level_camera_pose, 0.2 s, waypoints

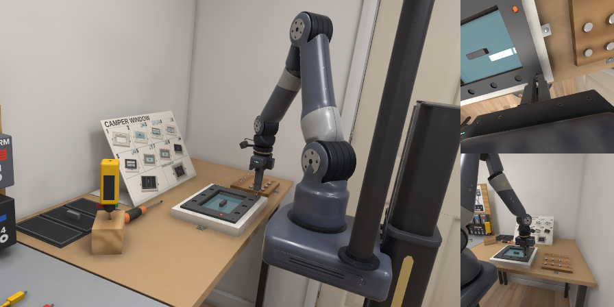R 144 407 1133, 0 100 0, 40 0 92, 8. Base. Camera 481, 3 25 97, 99 -11 0
R536602533500600500540500592008 B500500500

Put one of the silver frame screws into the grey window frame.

R536602534500600500540500592000
